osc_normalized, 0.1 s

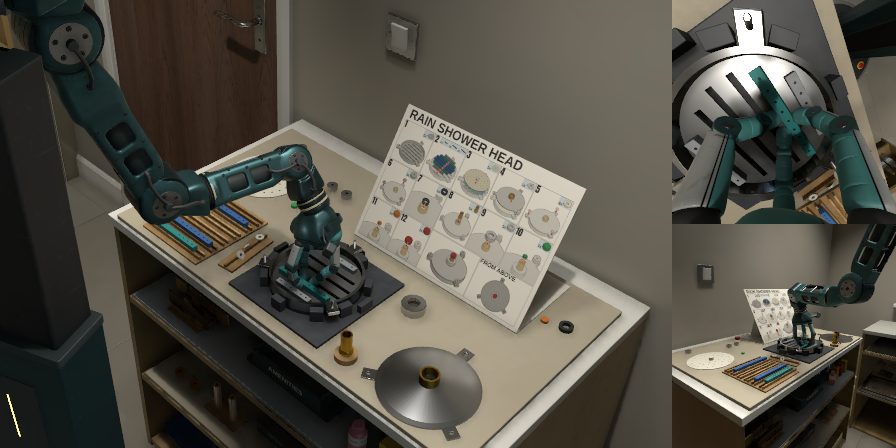R 352 -267 48, -21 7 -97, -13 99 10, 14, tips 0 -14 151, 17 10 153, -11 6 151. Base. Camera -820 -784 1171, 74 29 -61, 39 -92 3

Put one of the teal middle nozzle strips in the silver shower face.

[0.002, -0.001, 0.004, 0.000, 0.000, 0.000, 0.85, 0.000, -0.009, 0.008, 0.008, 0.005, 0.003, -0.018, 0.007, 0.004, 0.000, 0.000, 0.000]
